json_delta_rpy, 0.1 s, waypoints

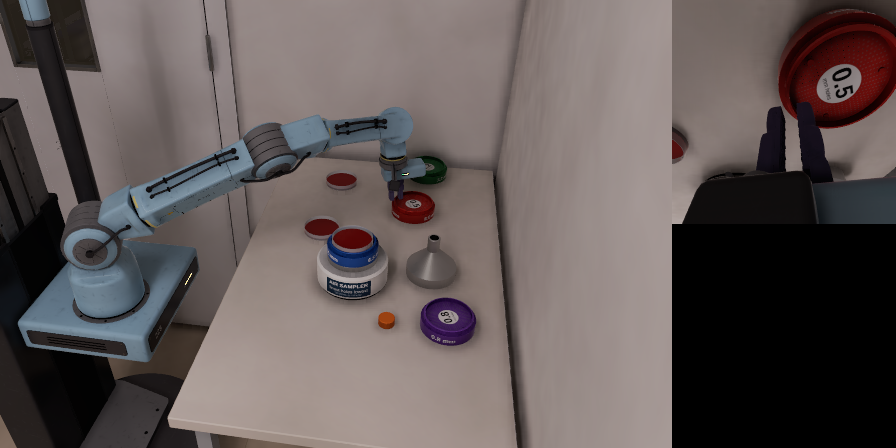R 657 381 58, 6 2 -100, 94 34 6, 11. Base. Camera 736 -932 890, -14 81 -58, 99 17 0

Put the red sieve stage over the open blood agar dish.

{"arm": {"position": {"x": 1.1, "y": 0.3, "z": -10.4}}}
